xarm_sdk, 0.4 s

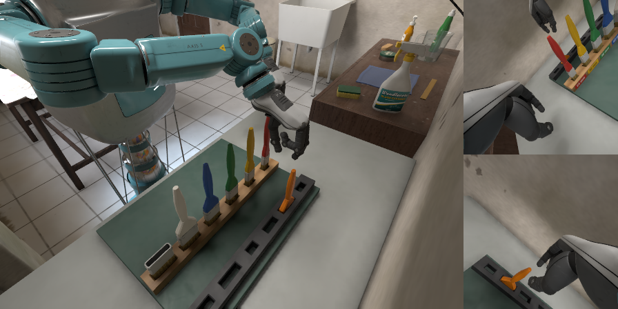R 631 -95 212, 8 -2 -100, 97 -24 8, 14, tips 15 27 124, 15 67 125, 6 44 74. L 501 166 158, 0 0 -100, -92 38 0, 14, tips 15 -26 124, 15 -68 125, 6 -43 74. Base. Camera 714 -502 562, -35 66 -67, 89 45 -3
right.set_servo_cartesian([631.5, -95.4, 212.5, 175.5, 0.1, 76.2])
right.set_gripper_position(124)
right.move_thumb(15.2, 26.6, 124.2)
right.move_index(15.1, 67.5, 125.4)
right.move_middle(5.9, 43.8, 74.3)
left.set_servo_cartesian([500.8, 165.8, 157.9, 179.8, 0.1, -112.6])
left.set_gripper_position(126)
left.move_thumb(15.0, -26.3, 123.8)
left.move_index(15.2, -67.6, 125.4)
left.move_middle(6.2, -43.5, 74.0)
base.move(0.0, 0.0, 0.0)

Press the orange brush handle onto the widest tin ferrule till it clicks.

right.set_servo_cartesian([654.6, -100.8, 189.0, 175.0, 0.2, 75.8])
right.set_gripper_position(125)
right.move_thumb(15.0, 27.1, 124.2)
right.move_index(14.9, 67.3, 125.3)
right.move_middle(6.2, 43.5, 74.0)
left.set_servo_cartesian([500.7, 165.7, 157.8, 179.8, 0.1, -112.6])
left.move_thumb(15.2, -26.2, 123.8)
left.move_index(14.9, -67.5, 125.4)
left.move_middle(5.8, -43.7, 73.8)
